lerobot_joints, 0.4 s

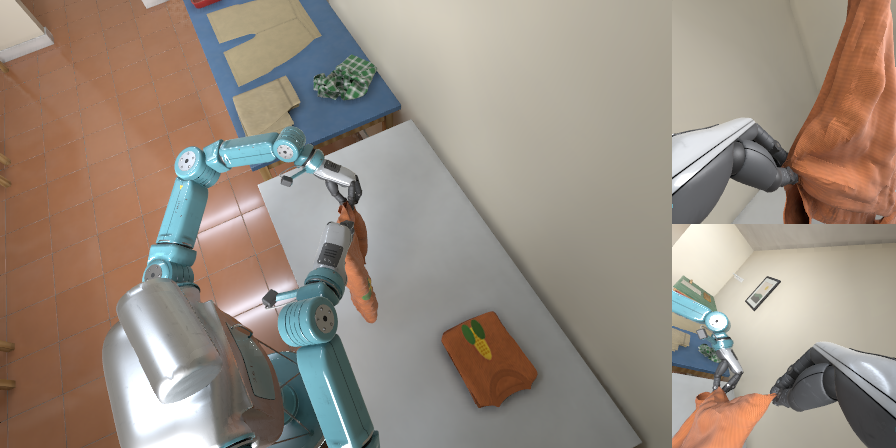R joints 132 29 -72 95 -91 62 -142, 465 12 1421, 35 36 -86, 63 59 51, 0, tips 13 43 125, 21 47 125, 5 51 126. L joints 114 55 -90 89 119 -53 2, 556 189 1209, -1 -41 -91, -80 55 -24, 0, tips 15 -38 125, 22 -50 126, 4 -47 125. Torso joints 322. Base. Camera 374 -310 2118, 12 46 -88, 87 -47 -12
{"right_j1.pos": 131.7, "right_j2.pos": 28.7, "right_j3.pos": -71.8, "right_j4.pos": 94.9, "right_j5.pos": -90.7, "right_j6.pos": 62.3, "right_j7.pos": -141.7, "right_grip.pos": 0, "right_thumb_x.pos": 12.6, "right_thumb_y.pos": 43.1, "right_thumb_z.pos": 124.6, "right_index_x.pos": 21.4, "right_index_y.pos": 47.5, "right_index_z.pos": 124.7, "right_middle_x.pos": 5.2, "right_middle_y.pos": 50.8, "right_middle_z.pos": 125.5, "left_j1.pos": 114.3, "left_j2.pos": 54.8, "left_j3.pos": -90.0, "left_j4.pos": 88.9, "left_j5.pos": 119.4, "left_j6.pos": -53.4, "left_j7.pos": 1.6, "left_grip.pos": 0, "left_thumb_x.pos": 14.6, "left_thumb_y.pos": -38.5, "left_thumb_z.pos": 125.1, "left_index_x.pos": 22.1, "left_index_y.pos": -49.7, "left_index_z.pos": 125.5, "left_middle_x.pos": 3.8, "left_middle_y.pos": -46.7, "left_middle_z.pos": 124.8, "t1.pos": 322.2, "forward.pos": 0.0, "left.pos": 0.0, "turn_left.pos": 0.0}

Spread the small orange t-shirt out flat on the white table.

{"right_j1.pos": 129.2, "right_j2.pos": 21.7, "right_j3.pos": -68.2, "right_j4.pos": 88.7, "right_j5.pos": -84.8, "right_j6.pos": 59.7, "right_j7.pos": -152.4, "right_grip.pos": 0, "right_thumb_x.pos": 20.6, "right_thumb_y.pos": 81.2, "right_thumb_z.pos": 102.7, "right_index_x.pos": 17.3, "right_index_y.pos": 23.2, "right_index_z.pos": 111.2, "right_middle_x.pos": 5.2, "right_middle_y.pos": 36.4, "right_middle_z.pos": 117.9, "left_j1.pos": 108.2, "left_j2.pos": 51.1, "left_j3.pos": -89.4, "left_j4.pos": 84.9, "left_j5.pos": 128.6, "left_j6.pos": -59.6, "left_j7.pos": -11.4, "left_grip.pos": 0, "left_thumb_x.pos": 20.9, "left_thumb_y.pos": -78.4, "left_thumb_z.pos": 103.5, "left_index_x.pos": 17.0, "left_index_y.pos": -22.0, "left_index_z.pos": 110.5, "left_middle_x.pos": 5.5, "left_middle_y.pos": -34.4, "left_middle_z.pos": 117.1, "t1.pos": 322.3, "forward.pos": 0.0, "left.pos": 0.0, "turn_left.pos": 0.0}
